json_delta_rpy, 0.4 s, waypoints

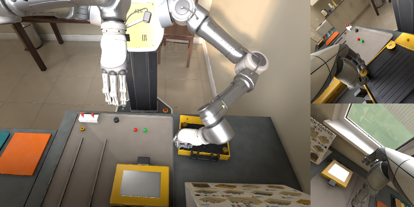R 562 39 442, 0 0 -100, 100 0 0, 104, tips 9 -10 133, 25 112 135, 7 113 135, -11 113 131. L 550 263 66, 1 -1 -100, 32 95 0, 18, tips 16 -34 134, 25 -69 136, 7 -66 135, -11 -45 64. Base. Camera 949 150 836, -64 -3 -77, -4 100 0

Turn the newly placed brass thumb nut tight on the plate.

{"right": {"position": {"x": 0.0, "y": -1.0, "z": 0.1}, "rotation": {"roll": 0.1, "pitch": 0.0, "yaw": 0.0}}, "left": {"position": {"x": -0.8, "y": -1.7, "z": 1.9}, "rotation": {"roll": 0.2, "pitch": 0.4, "yaw": -43.2}, "grip": 0.03, "thumb": {"thumb_x": -0.1, "thumb_y": -1.5, "thumb_z": 0.0}, "index": {"index_x": 0.1, "index_y": 1.8, "index_z": -0.2}, "middle": {"middle_x": 0.0, "middle_y": 1.3, "middle_z": -0.1}, "ring": {"ring_x": 0.0, "ring_y": 0.0, "ring_z": -0.1}}}
